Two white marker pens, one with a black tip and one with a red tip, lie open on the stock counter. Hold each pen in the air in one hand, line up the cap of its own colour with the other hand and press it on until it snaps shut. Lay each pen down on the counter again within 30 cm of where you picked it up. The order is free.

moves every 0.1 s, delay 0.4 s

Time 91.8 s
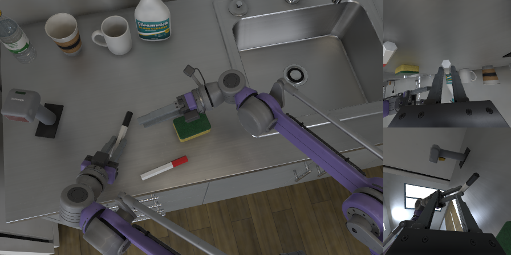C569 R472704332407519468512597522044e592669273 L455726328522558579404500527017e517643227

hold
R500500500
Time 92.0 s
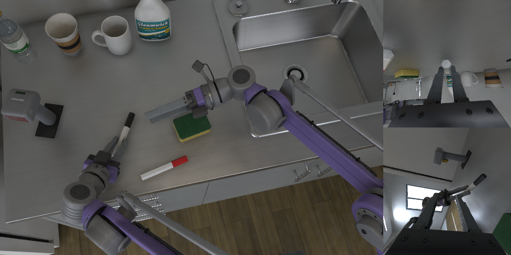C569 R476700333406517469511597521044e595665272 L455730328522558578404500527017e515644229

L500500500
hold
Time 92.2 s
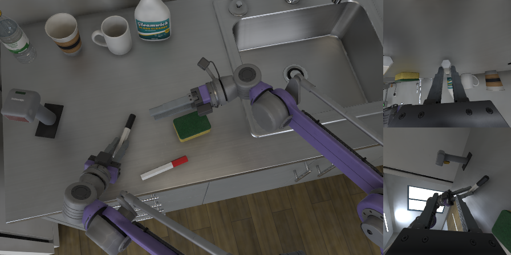C569 R478698334406516470510597520044e597663272 L455732328523559578404500528017e514645230

R500500500 L500500500500500500527
hold
hold
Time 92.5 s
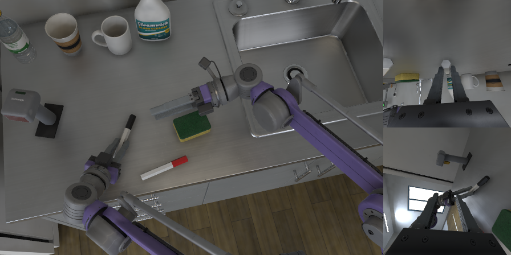C569 R479698334406516470510597520044e597663272 L455732328523559578404500528017e514645230

hold
hold
hold
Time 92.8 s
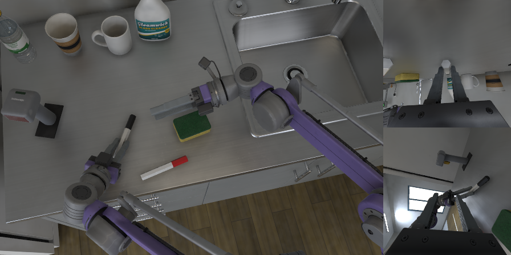C569 R479698334406516470510597520044e597663272 L455733328523559578404500528017e514645230

L499494497
L498484493
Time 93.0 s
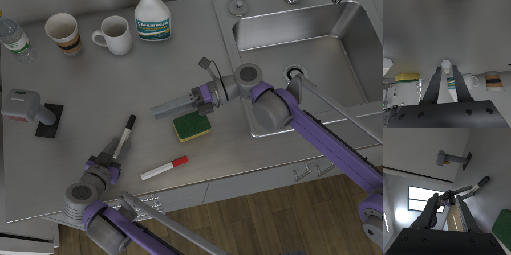C569 R479698334406516470510597520044e597663272 L455733328523559578404500528034e514645230

L496473487
L495463482
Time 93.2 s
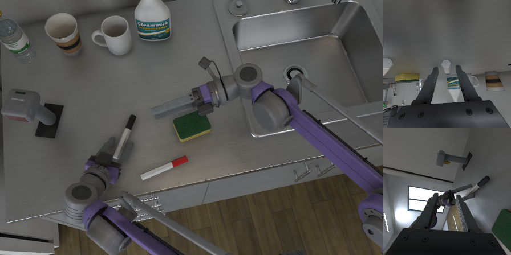C569 R479698334406516470510597520044e597663272 L455733328523559578404500528044e514645230

L494460480
L495464480
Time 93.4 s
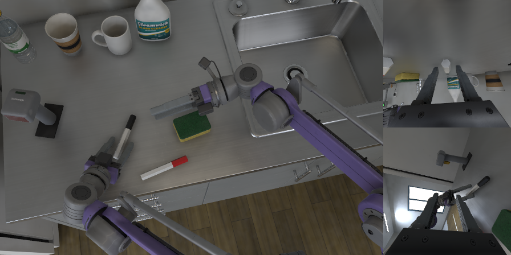C569 R479698334406516470510597520044e597663272 L455732328523559578404500528044e514645230

L495472484
L497481490
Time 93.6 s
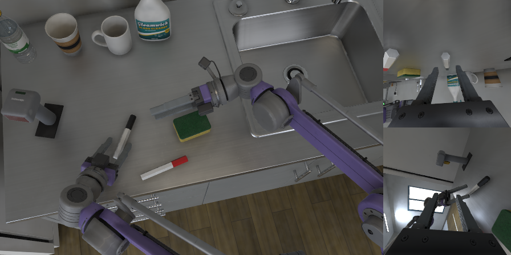C569 R479698334406516470510597520044e597663272 L454726325523559578404500528044e517643227

L498489494
hold
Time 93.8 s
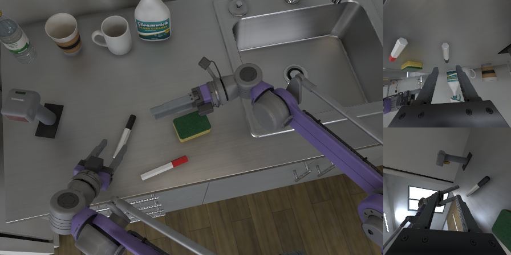C569 R479698334406516470510597520044e597663272 L453717321523559577404500528044e520640224

L500499500
hold
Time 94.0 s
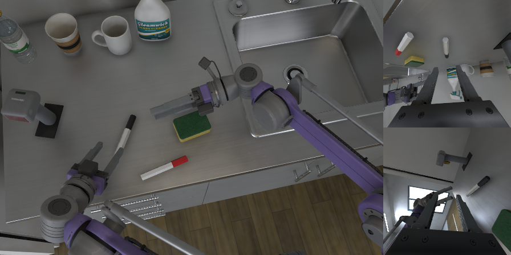C569 R479698334406516470510597520044e597663272 L452711317523559577404500528044e523639221

hold
hold
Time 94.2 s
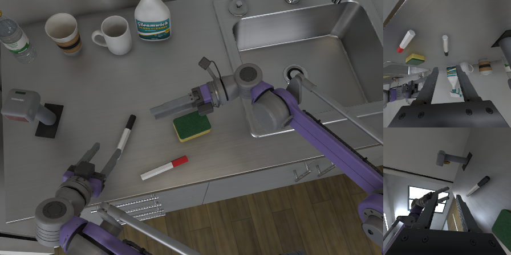C569 R479698334406516470510597520044e597663272 L451707315523559578404500528044e524638220

hold
hold
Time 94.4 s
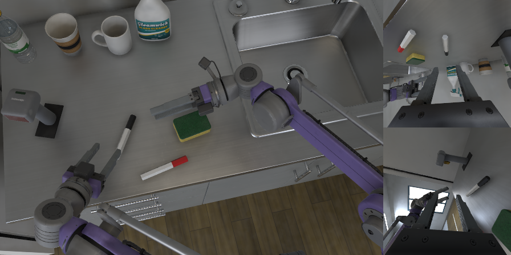C569 R479698334406516470510597520044e597663272 L451707315523559578404500528044e524638220

hold
hold
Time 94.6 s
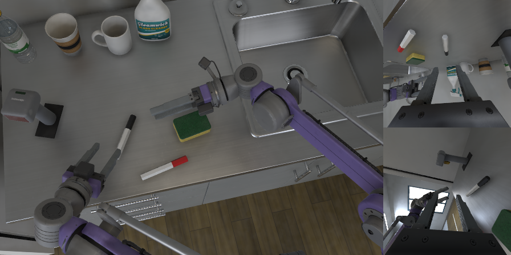C569 R479698334406516470510597520044e597663272 L451707315523559578404500528044e524638220

hold
hold
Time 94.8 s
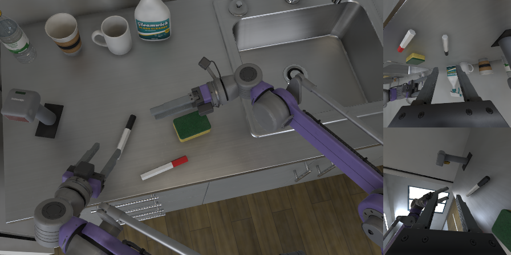C569 R479698334406516470510597520044e597663272 L451707315523559578404500528044e524638220

hold
hold
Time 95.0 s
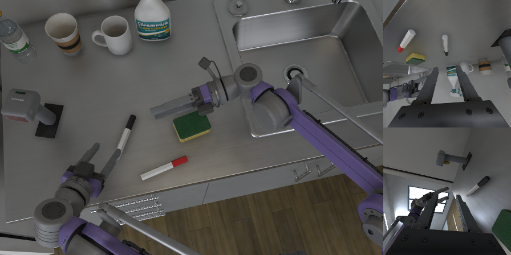C569 R479698334406516470510597520044e597663272 L451707315523559578404500528044e524638220

done
